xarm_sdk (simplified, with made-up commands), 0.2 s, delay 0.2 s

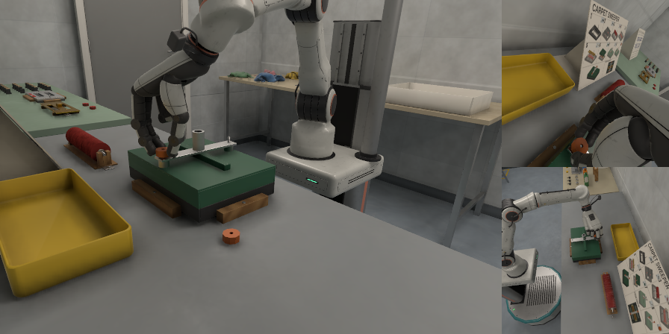R 692 95 937, -2 0 -100, 34 -94 0, 20, tips 22 46 176, 34 88 178, 9 85 178, -14 58 84, -30 58 75. Camera 1016 686 1145, -65 -67 -35, -73 68 4
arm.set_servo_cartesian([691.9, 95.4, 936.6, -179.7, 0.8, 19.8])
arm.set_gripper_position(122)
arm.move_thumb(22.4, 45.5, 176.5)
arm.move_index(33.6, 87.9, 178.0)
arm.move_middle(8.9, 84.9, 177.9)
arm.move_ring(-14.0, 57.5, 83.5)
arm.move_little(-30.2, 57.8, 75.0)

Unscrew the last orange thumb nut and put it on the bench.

arm.set_servo_cartesian([691.7, 93.8, 936.5, -179.8, -0.1, 58.4])
arm.set_gripper_position(30)
arm.move_thumb(21.4, 57.5, 173.5)
arm.move_index(32.6, 82.5, 176.6)
arm.move_middle(8.8, 79.0, 175.5)
arm.move_ring(-14.4, 59.3, 79.9)
arm.move_little(-30.3, 59.2, 72.5)
